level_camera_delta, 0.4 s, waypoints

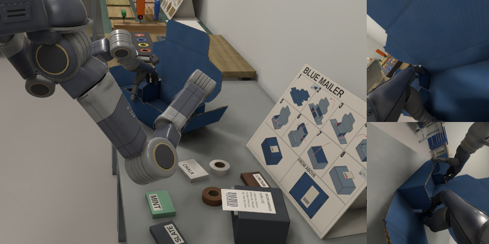R 59 607 1218, 34 86 37, -66 -7 75, 2, tips 14 36 124, 23 53 124, 7 54 125, -10 43 56, -22 41 51. L -95 582 1347, 3 100 6, -43 7 -90, 96, tips 15 30 112, 21 -121 114, 3 -129 109, -12 -120 113, -28 -116 93. Base. Camera 649, 3 45 89, 100 -7 0

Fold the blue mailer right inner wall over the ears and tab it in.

R496476495497500503531t501486500i500518500m500518500r500497508l501498507 L500506499498500501500t500497502i500500500m500504503r500500500l500500500 B500500500
